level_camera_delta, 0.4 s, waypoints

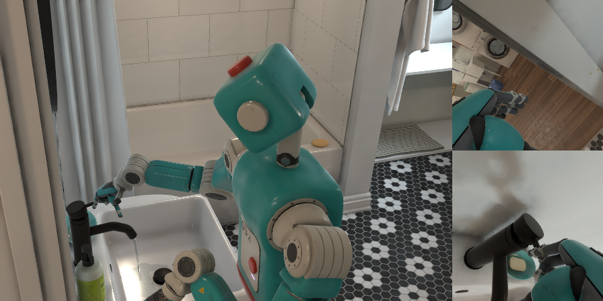R -273 885 1192, -5 100 2, -93 -5 37, 46, tips 10 -8 81, 9 67 82, 4 29 49, -6 27 44, -14 26 39. L -112 850 781, 0 100 0, 95 0 31, 63, tips 10 8 81, 14 -69 82, 3 -70 83, -8 -70 80, -19 -69 68. Camera 1178, 2 51 86, 100 -3 0

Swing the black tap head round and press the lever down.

R501483496500500500502t500500500i500503498m500500500r499500501l500500499 L500500500500500500500
